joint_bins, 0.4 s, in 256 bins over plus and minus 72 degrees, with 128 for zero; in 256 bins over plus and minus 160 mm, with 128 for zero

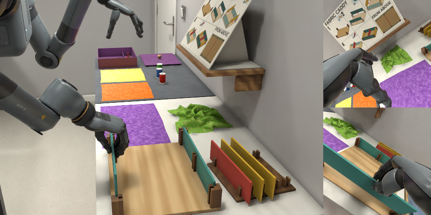R joints -28 91 -39 134 -32 -34 115, 327 -262 954, 8 14 -99, 100 -1 8, 0, tips 17 39 123, 24 56 125, 6 55 124, -13 53 121. L joints 13 18 -18 144 7 -115 30, 447 176 1183, 0 0 -100, -100 0 0, 96, tips 17 13 122, 29 -106 123, 6 -107 125, -18 -107 121. Torso joints 817. Base. Camera 231 -1085 1416, 25 89 -38, 96 -27 0

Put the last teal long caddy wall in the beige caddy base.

131 124 124 127 129 126 122 0 128 128 128 128 128 128 128 128 128 128 128 128 128 128 128 128 128 128 128 255 128 128 128 128 128 128 128 128 128 128 128 128 128 128 128 128
